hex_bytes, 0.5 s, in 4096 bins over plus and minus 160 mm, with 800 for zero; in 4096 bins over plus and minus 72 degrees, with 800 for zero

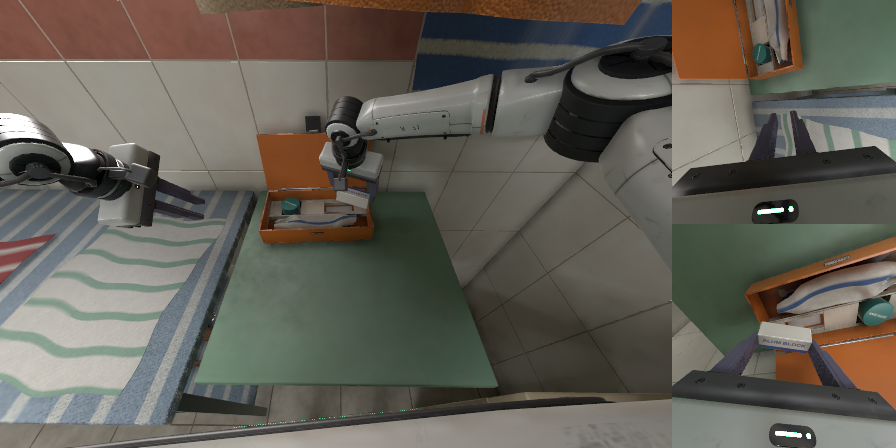R 51 408 474, 13 92 38, -93 -3 37, 92. L -315 357 359, 15 85 50, 4 50 -87, 24. Base. Head -4 49. Camera 518, 0 75 66, 100 0 0

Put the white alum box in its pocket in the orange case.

7C3A4D99970B7585B74F2800800800800800800CF3800800800800800
